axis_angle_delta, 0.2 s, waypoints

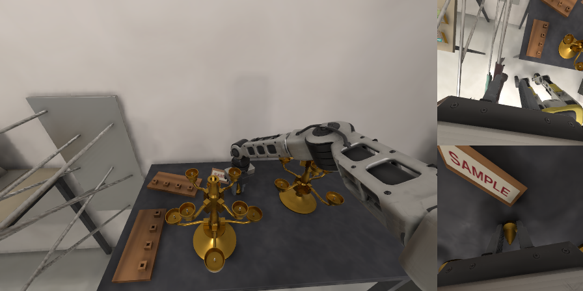R 552 -283 16, 0 0 -100, 10 -100 0, 27. L 335 297 370, 19 -7 -98, -34 -94 0, 38. Base. Head -21 33. Camera 123 -32 556, 78 -30 -54, -36 -93 0

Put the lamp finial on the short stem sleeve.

right position: 0.0 0.0 1.2; gripper: 0.0
left position: 0.0 0.0 0.0
head: 0.1 0.0
